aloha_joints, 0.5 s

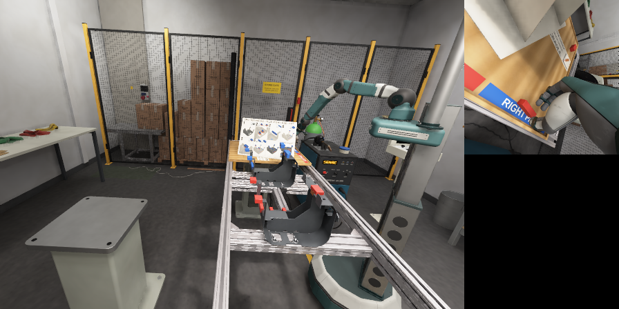R joints 20 74 72 3 -54, 676 -242 65, -6 -50 -87, 89 36 -27, 25, tips 15 27 124, 21 67 125, 4 67 125. Torso joints 937. Base. Camera 101 1387 517, 57 -75 -34, -78 -62 5
[0.347, 1.293, 1.250, 0.049, -0.941, 0.26, 0.015, 0.027, 0.124, 0.021, 0.067, 0.125, 0.004, 0.067, 0.125, 0.937, 0.000, 0.000, 0.000]

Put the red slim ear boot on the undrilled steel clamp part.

[0.348, 1.371, 1.188, 0.027, -0.939, 0.26, 0.015, 0.026, 0.124, 0.021, 0.067, 0.125, 0.005, 0.067, 0.125, 0.937, 0.000, 0.000, 0.000]
